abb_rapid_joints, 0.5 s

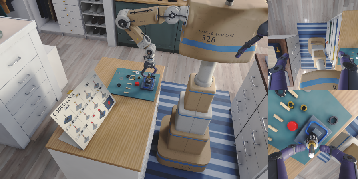R joints 18 85 -115 131 10 -46 -40, 9 -398 101, 0 0 -100, -57 82 0, 32, tips 0 -26 131, 0 22 131. L joints 155 -14 -146 65 -43 85 -97, 396 82 616, 1 0 -100, 0 -100 0, 126, tips 0 75 146, 0 -74 147. Torso joints 736. Base. Camera 1119 -257 1062, -69 -16 -70, -22 98 -1
T_ROB_R: MoveAbsJ [18.3,85.0,-115.3,131.3,10.5,-45.6,-40.2], vmax, fine, tool0;
T_ROB_R: g_MoveTo 31.5;
T_ROB_R: Set_thumb [0.0,-25.8,130.7];
T_ROB_R: Set_index [0.0,22.4,130.9];
T_ROB_L: MoveAbsJ [155.2,-14.0,-146.3,64.7,-42.9,85.2,-96.8], vmax, fine, tool0;
T_ROB_L: g_MoveTo 126.1;
T_ROB_L: Set_thumb [0.0,74.5,146.0];
T_ROB_L: Set_index [0.0,-74.1,146.5];
Set_torso [735.7];
Set_base [0.0,0.0,0.0];

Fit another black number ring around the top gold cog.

T_ROB_R: MoveAbsJ [6.1,82.7,-123.7,135.9,41.3,-45.9,-46.8], vmax, fine, tool0;
T_ROB_R: g_MoveTo 48.2;
T_ROB_R: Set_thumb [0.0,-32.4,130.2];
T_ROB_R: Set_index [0.0,32.5,130.9];
T_ROB_L: MoveAbsJ [155.1,-14.1,-146.3,64.5,-42.9,85.2,-96.8], vmax, fine, tool0;
